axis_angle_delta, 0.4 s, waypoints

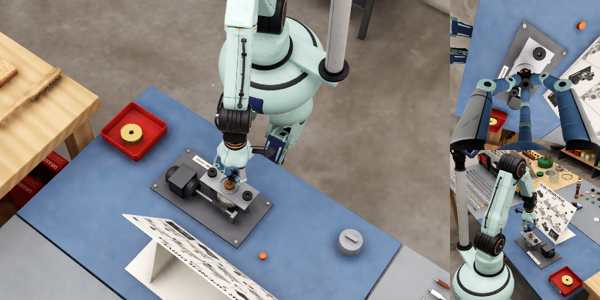R 337 174 164, 0 2 -100, 100 0 0, 19, tips 0 -16 146, 16 10 146, -15 10 145. Base. Camera 1095 720 1711, -43 -33 -84, -60 80 0

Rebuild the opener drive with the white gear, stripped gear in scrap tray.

position: 0.8 -1.3 -1.3; rotation: -0.90 -0.44 -0.03 0.5; gripper: 0.5; thumb: 0.0 0.7 -0.3; index: -0.9 -0.6 -0.4; middle: 0.9 -0.5 -0.4
base: 0.0 0.0 0.0
